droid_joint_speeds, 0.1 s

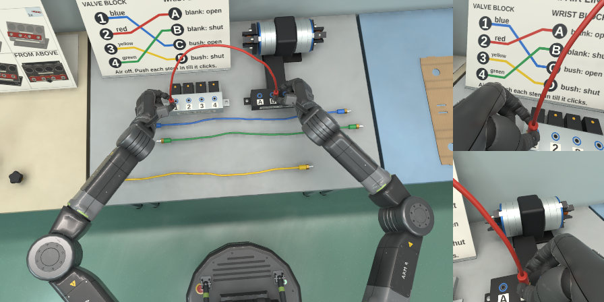R joints 82 32 -70 79 48 -58 91, 701 -121 953, 27 55 -79, 88 -47 -3, 2, tips 15 35 124, 17 58 126, 7 45 63, -10 43 56, -22 42 51. L joints 103 42 -104 81 64 -38 97, 699 193 955, 29 -55 -78, -89 -47 0, 1, tips 15 -36 124, 16 -59 126, 6 -45 62, -10 -42 56, -22 -42 51. Torso joints 236. Base. Camera 322 61 1949, 22 -2 -98, -7 -100 0

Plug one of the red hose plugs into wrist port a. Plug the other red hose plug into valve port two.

[-0.01, -0.02, -0.01, -0.02, -0.02, 0.01, 0.01, 1.00, 0.000, 0.000, 0.000, -0.003, 0.011, 0.001, 0.000, 0.000, 0.000, 0.000, 0.000, 0.000, 0.000, 0.000, 0.000, -0.03, 0.01, 0.01, 0.00, -0.03, 0.04, 0.05, 1.00, 0.000, 0.050, 0.020, -0.009, -0.051, 0.020, 0.000, 0.000, 0.000, 0.000, 0.000, 0.000, 0.000, 0.000, 0.000, 0.001, 0.000, 0.000, 0.00]
